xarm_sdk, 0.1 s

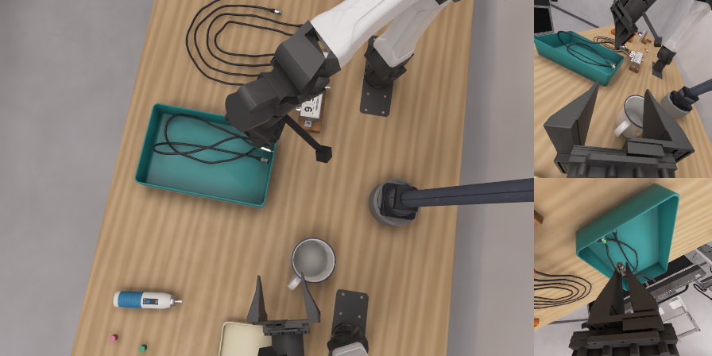R 304 -64 911, 44 16 -89, 19 95 26, 10. L 224 190 946, 22 -96 -17, -96 -24 14, 75. Camera 256 123 1628, 3 -16 -99, -99 -16 -1
right.set_servo_cartesian([304.4, -64.5, 911.3, 163.5, 22.5, 162.4])
right.set_gripper_position(116)
left.set_servo_cartesian([223.8, 189.5, 946.0, 140.7, -77.5, -37.3])
left.set_gripper_position(850)

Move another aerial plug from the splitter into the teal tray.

right.set_servo_cartesian([315.4, -75.8, 869.3, 169.2, 20.0, 163.4])
right.set_gripper_position(3)
left.set_servo_cartesian([224.0, 189.7, 945.9, 140.5, -77.5, -37.2])
